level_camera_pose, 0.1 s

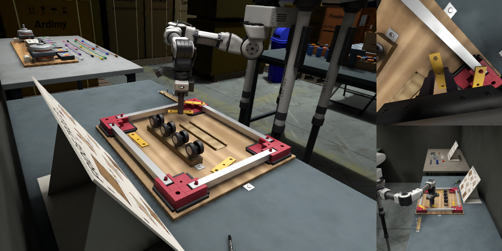R -12 383 897, -1 100 0, -2 0 100, 23. Base. Camera 420, 2 45 89, 100 -5 0
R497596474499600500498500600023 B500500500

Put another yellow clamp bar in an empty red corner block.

R507591478499600500498500600000
